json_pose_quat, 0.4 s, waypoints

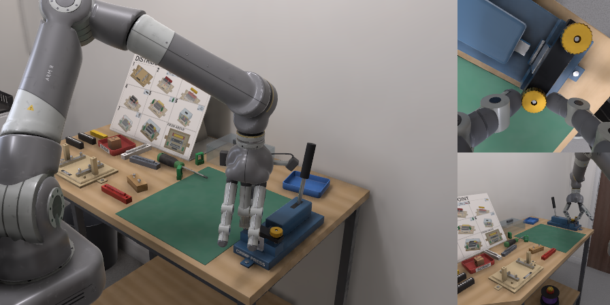R 479 -157 84, 0 0 -100, -86 -51 0, 25, tips 0 -25 176, 30 124 157, 0 23 178, -30 124 158. Camera -176 -710 637, 66 62 -42, 68 -73 0
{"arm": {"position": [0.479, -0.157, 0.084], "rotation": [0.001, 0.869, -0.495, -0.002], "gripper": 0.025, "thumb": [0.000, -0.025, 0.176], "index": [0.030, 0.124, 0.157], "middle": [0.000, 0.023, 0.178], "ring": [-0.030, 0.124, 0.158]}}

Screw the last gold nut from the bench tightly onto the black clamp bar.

{"arm": {"rotation": [0.000, 0.862, -0.507, 0.000], "gripper": 0.005, "thumb": [0.000, 0.012, 0.156], "index": [0.030, 0.116, 0.163], "middle": [0.000, -0.029, 0.144], "ring": [-0.030, 0.116, 0.164]}}
